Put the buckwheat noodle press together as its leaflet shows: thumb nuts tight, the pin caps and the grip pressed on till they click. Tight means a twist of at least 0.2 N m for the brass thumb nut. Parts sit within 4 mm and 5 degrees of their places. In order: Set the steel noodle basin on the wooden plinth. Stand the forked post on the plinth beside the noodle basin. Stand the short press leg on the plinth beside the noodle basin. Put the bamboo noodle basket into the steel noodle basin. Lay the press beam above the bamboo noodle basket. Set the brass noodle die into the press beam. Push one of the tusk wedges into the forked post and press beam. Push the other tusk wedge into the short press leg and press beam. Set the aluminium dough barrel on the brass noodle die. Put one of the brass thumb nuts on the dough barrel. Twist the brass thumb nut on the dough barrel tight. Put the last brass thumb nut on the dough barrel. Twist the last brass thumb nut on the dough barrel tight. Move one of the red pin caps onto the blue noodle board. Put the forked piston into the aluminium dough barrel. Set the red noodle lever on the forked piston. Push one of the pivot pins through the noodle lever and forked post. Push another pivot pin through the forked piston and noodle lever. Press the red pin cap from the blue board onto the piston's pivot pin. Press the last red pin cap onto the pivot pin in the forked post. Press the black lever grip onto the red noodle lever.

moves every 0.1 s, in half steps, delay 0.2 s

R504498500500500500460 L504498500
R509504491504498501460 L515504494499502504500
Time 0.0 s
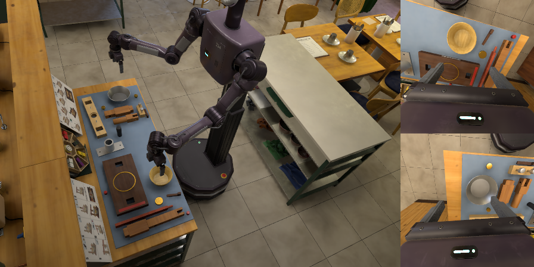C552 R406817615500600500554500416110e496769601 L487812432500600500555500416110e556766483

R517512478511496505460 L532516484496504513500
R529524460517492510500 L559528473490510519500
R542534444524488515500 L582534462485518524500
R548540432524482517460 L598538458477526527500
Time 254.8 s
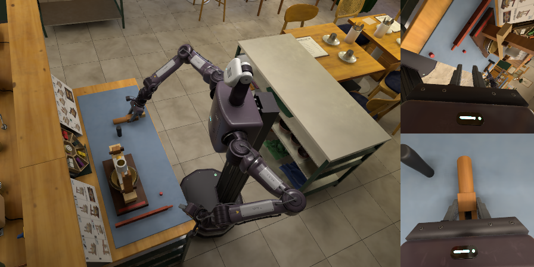C552 R432866549454587479459500591040e515759594 L523822384449569551431432524023e630754368

R492434483486510498500
R488434465475516493500
R478428438464522486500
R470422417457526481500
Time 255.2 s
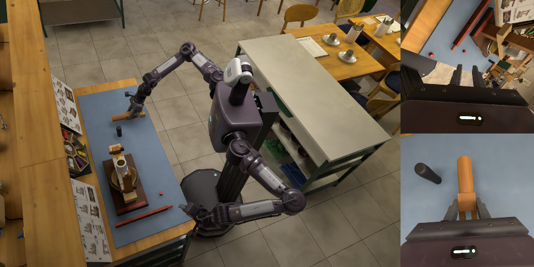C552 R430854546455585473465511593040e518756596 L523822384449569550431432524023e630754368

R464422404455526477500
R465426397454526473500e455492465 Le498498498
R471428393456526469500
R472428391460524467500
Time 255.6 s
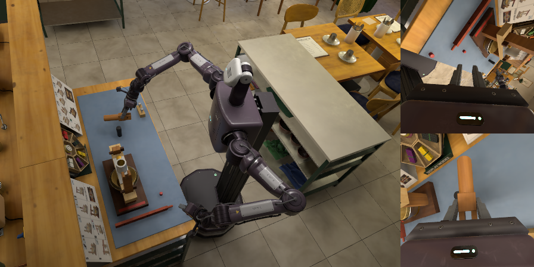C552 R423837525463580453489546588040e511755591 L523822384449569550431432524023e630753368

R478428390461522462500
R485428391465520460500
R492426390469520458500
R503426391470518455500
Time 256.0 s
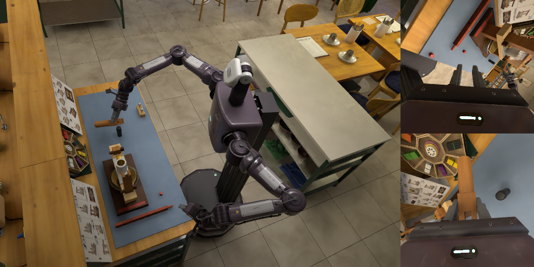C552 R417822500476573436521568570040e501755580 L523822384449569550431432524023e630753368

R513426392474516453500
R521426395478514450500e461488432
R532426397481512448500e469484429
R542426398485510447500
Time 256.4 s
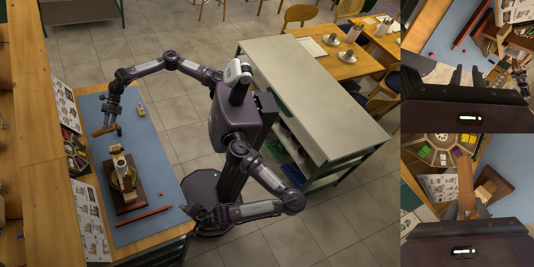C552 R419806476493565424554566552040e492753566 L523822384449569551431432524023e630753368

R550430401489508445500
R555430405493506444500
R559434408497504446500
R560444414502504447500
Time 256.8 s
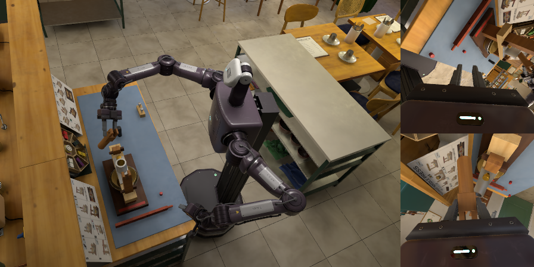C552 R429790453514557419581540543040e487750550 L523822384449569551431432523023e630753368

R555462425505502455500
R547480442506500465500
R534502464503500473500
R520514483502502482500
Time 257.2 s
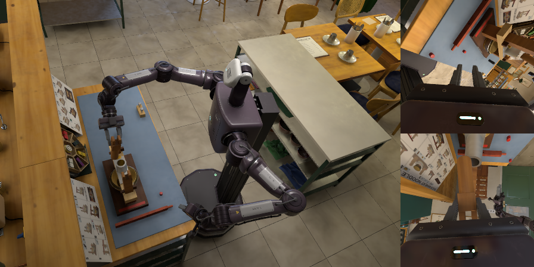C552 R441782436532552421590509542040e485747533 L523822383449569551431432523023e630753368

R510512497
R504502503500500498500
hold
R504498501
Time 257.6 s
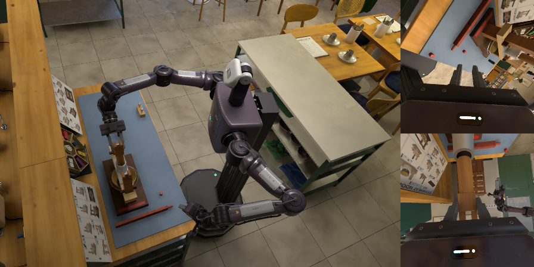C552 R443784433536550421591500541040e485748529 L523822384449569551431432524023e630753368

hold
hold
R503498506
hold
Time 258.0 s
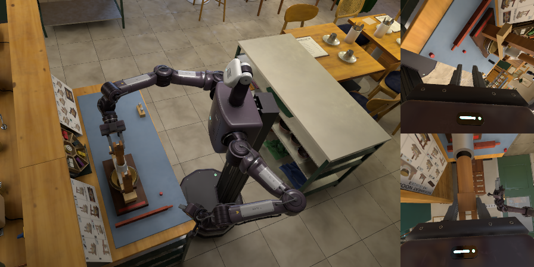C552 R443784433536550421591500541040e485748529 L523822384449569551431432523023e630753368

R505498505
hold
hold
R502504504
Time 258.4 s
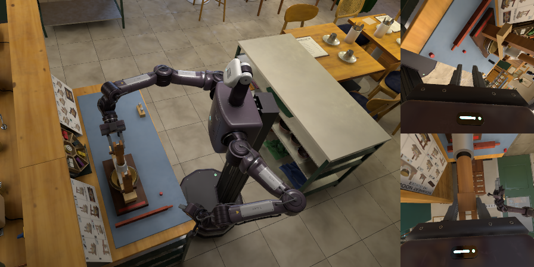C552 R443784433535550421591500541040e485748530 L523822384449569551431432523023e630753368

R502512504
R504516501
R504516501
R502526504
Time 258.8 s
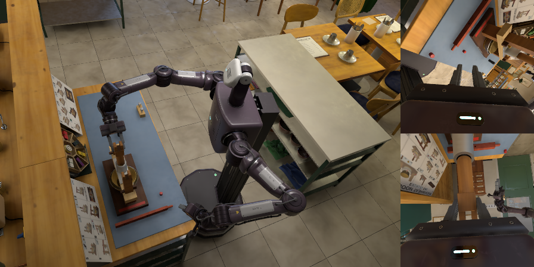C552 R443787433536550421591500541040e485749530 L523822384449569551431432523023e630753368

R502542504
R504552503
R504554503
R502544504
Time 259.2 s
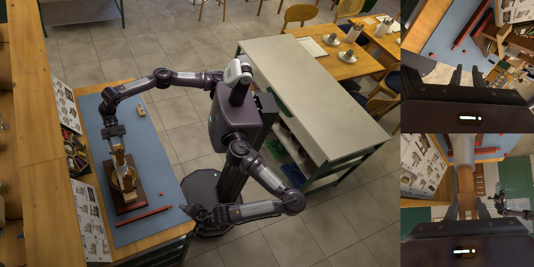C552 R443795433536550421591500541040e485754529 L523822384449569551431432523023e630753368

R502532504
R504516503
hold
hold
